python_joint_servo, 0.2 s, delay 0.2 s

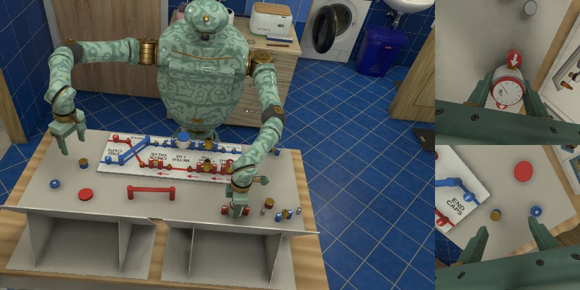R joints 124 55 -109 77 -114 114 -83, 559 -408 173, -1 1 -100, 91 -42 -1, 69. L joints 93 13 -79 43 113 -111 -21, 664 171 42, 0 1 -100, 100 8 0, 49. Torso joints 255. Base. Camera 1419 24 1045, -73 5 -68, -3 99 11
right.servo_j([2.158, 0.963, -1.897, 1.344, -1.998, 1.981, -1.444])
right.gripper.move(0.069)
left.servo_j([1.623, 0.227, -1.373, 0.747, 1.975, -1.930, -0.363])
left.gripper.move(0.049)
torso.move(0.255)
base.move(0.000, 0.000, 0.000)

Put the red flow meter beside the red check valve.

right.servo_j([2.159, 0.965, -1.897, 1.346, -1.998, 1.981, -1.443])
left.servo_j([1.645, 0.245, -1.374, 0.824, 2.014, -1.976, -0.281])
left.gripper.move(0.037)
